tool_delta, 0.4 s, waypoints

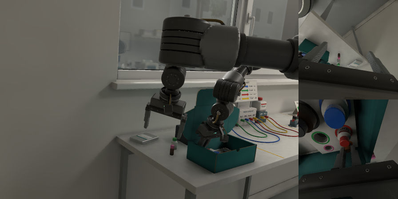R 249 395 1080, -24 91 34, -82 0 -57, 15. L 66 269 891, -8 95 31, -95 -17 27, 110. Base. Camera 1248, 1 18 98, 100 -7 0

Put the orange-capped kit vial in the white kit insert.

R500500500500500500513 L500500500
